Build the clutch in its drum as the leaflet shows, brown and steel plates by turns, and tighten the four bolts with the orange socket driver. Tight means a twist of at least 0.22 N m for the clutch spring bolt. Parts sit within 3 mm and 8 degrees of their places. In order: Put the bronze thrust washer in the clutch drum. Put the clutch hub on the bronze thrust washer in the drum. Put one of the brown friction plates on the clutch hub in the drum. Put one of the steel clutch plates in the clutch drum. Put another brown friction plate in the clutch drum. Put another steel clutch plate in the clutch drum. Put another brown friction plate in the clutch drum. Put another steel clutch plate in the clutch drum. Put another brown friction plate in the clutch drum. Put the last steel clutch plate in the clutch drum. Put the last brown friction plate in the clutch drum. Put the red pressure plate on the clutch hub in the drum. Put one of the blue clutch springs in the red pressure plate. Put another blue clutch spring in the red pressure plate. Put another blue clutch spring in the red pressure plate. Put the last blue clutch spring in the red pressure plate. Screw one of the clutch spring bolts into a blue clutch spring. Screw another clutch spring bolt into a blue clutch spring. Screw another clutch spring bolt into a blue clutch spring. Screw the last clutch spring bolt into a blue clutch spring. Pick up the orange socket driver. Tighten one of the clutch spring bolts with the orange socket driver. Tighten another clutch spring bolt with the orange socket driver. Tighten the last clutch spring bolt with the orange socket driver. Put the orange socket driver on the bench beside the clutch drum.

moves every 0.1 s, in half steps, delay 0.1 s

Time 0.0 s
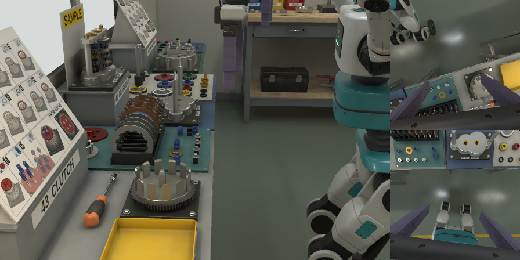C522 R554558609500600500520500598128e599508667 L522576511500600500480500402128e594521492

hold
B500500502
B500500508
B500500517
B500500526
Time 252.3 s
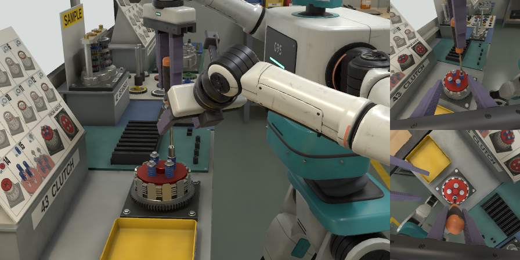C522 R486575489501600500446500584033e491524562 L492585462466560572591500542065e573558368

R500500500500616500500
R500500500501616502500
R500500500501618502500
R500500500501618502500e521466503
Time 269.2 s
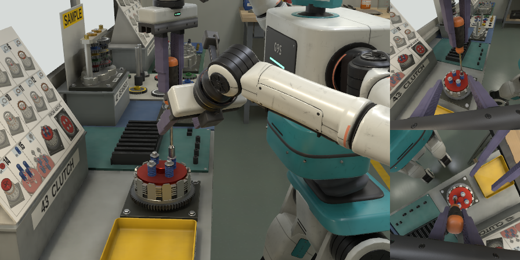C522 R486574489500600500434500425029e517495557 L492585462466560572591500542065e573559368

R500490500
R500490500
R497490500500478500500
R494492500500436500500
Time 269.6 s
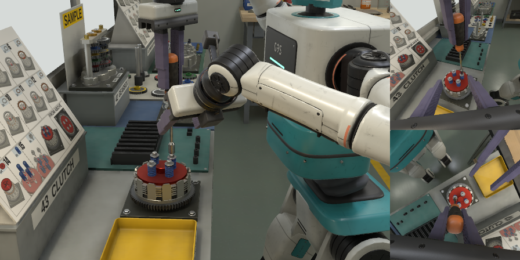C522 R486572489500600500436500423029e517494557 L492585462466560572591500542065e573558368

R490496501500404500500e468522512
R489498499500392500500
R490498498500390500500
R490498501500390500500
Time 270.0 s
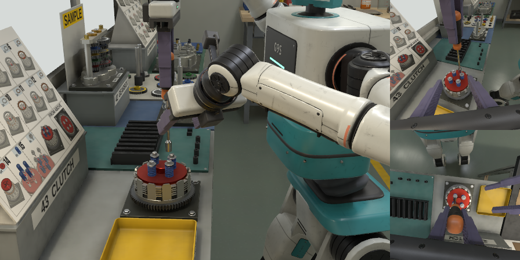C522 R484571489500600500503500400029e511499559 L492585462466560572591500542065e573559368

R490500501500388500500
R490500501500388500500e471528506
R490500501500388500500e474526504
R492498499500388500500e476528503
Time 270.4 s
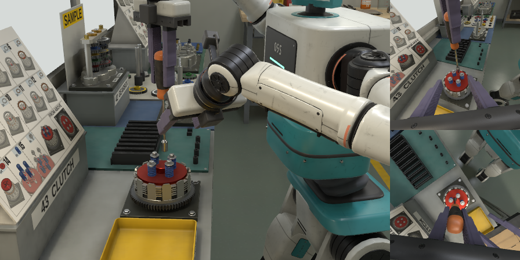C522 R482571489499600500577500437029e503506561 L492585462466560572591500542065e573558368

R490500501500388500500 L500500500
R490500501500388500500
R490500501500388500500
R493500501500388500500e483524496
